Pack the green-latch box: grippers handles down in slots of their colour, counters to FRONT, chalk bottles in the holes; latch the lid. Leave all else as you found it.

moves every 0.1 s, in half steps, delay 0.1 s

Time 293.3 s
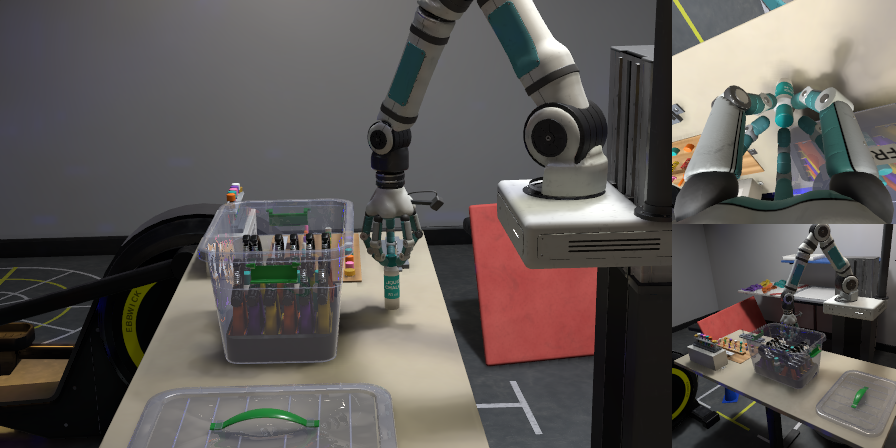C515 R518652744500600501405500470038t500473646i526492647m516522647r484522646l474491647e558502711

hold
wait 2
Rt500501500i498501500m499499500r500499500l502501500
Rt500505500i495502500m497496500r502497500l505502500
hold
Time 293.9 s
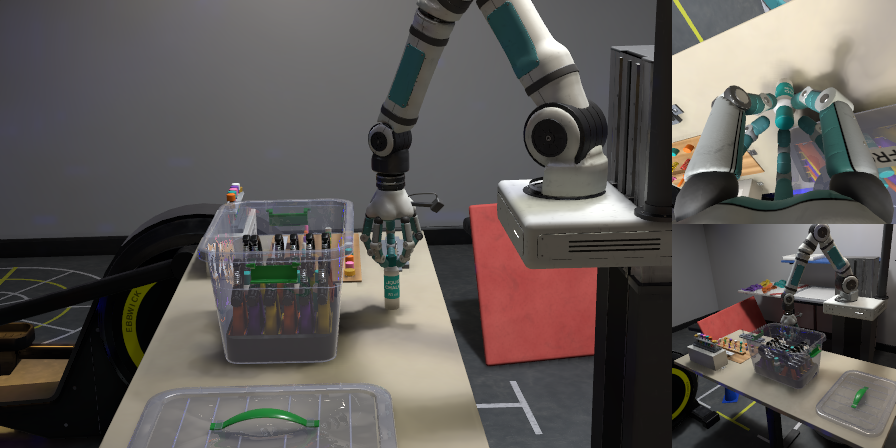C515 R518652744500600501405500470035t500475646i524492647m515521647r485521646l476492647e559502711

Rt500505500i495501500m497496500r503497500l505502500
Rt500505500i495501500m497496500r503497500l505502500
Rt500505500i495501500m497496500r503497500l505502500
Rt500505500i495502500m496496500r502496500l505502500
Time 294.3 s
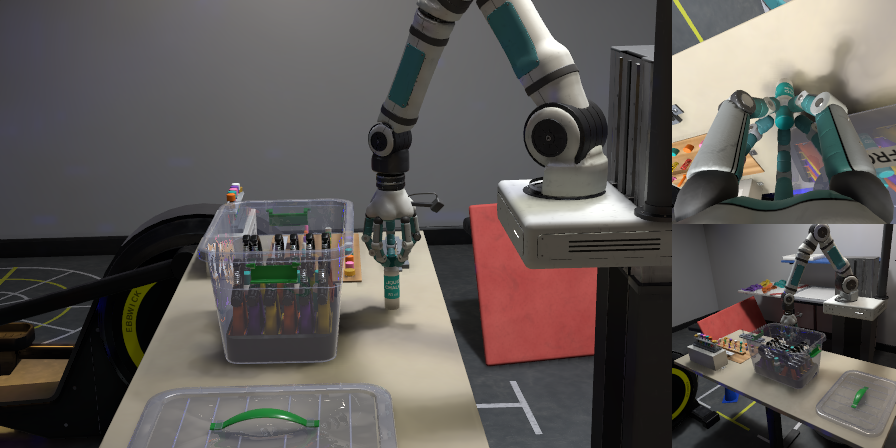C515 R518652744500600501405500470024t500481647i518494647m512516647r488517646l482494647e559501711

Rt500505500i495502500m496495500r502496500l505502500
Rt500501500m499499499r503496500l501500499
Rt500501499i497501498m498497498r501499499l504501498
Rt500506497i491503495m494492495r504494496l509503495
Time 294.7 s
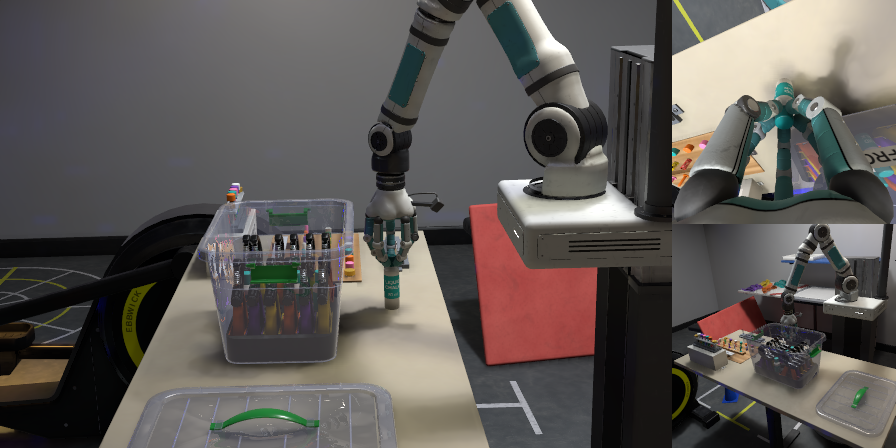C515 R518652744500600501405500470020t500483647i516495647m511515647r489515647l483495647e559501711

Rt500510495i486504492m491487492r507490493l515505492
R500496500t500512494i484505490m490485490r509488492l517505490
R500474500t500511494r509488492
R500446500
R502416500i485505491
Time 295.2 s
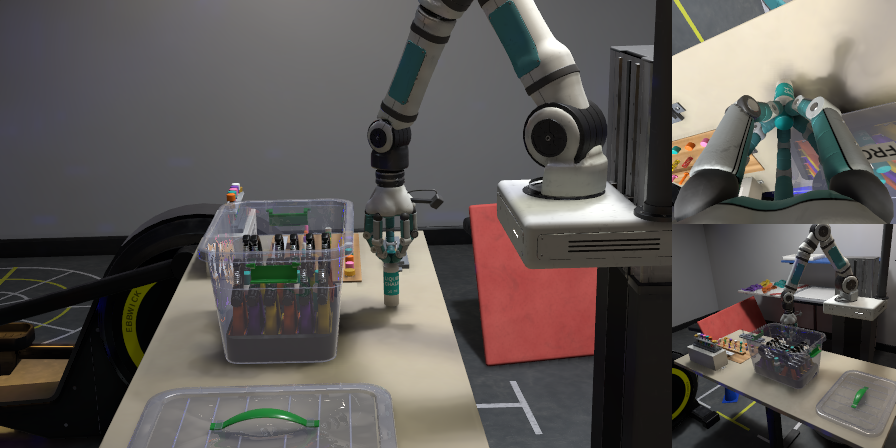C515 R518647744500600501405500470017t500485646i515495647m510514647r490514646l484495647e562499708

R502394498
R502382500
R502380500
R500380500
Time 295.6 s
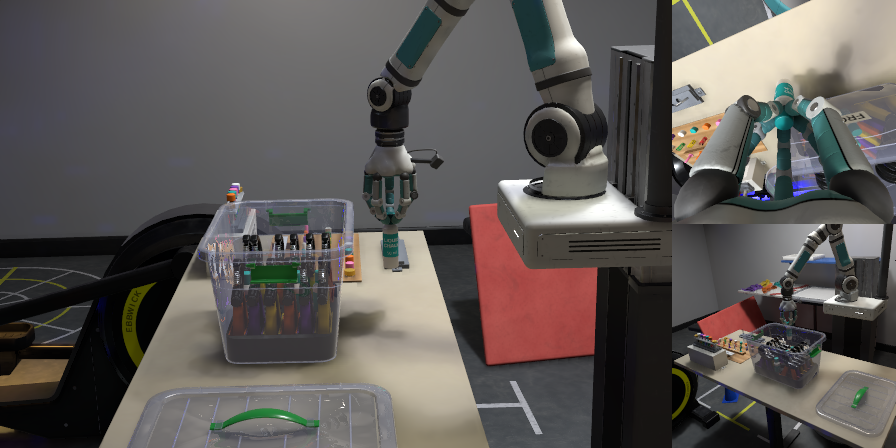C515 R518623744499600501405500470017t500485646i515495647m510514647r490514646l484495647e577492696

R496380498
R483384492
R468390484
R441410473
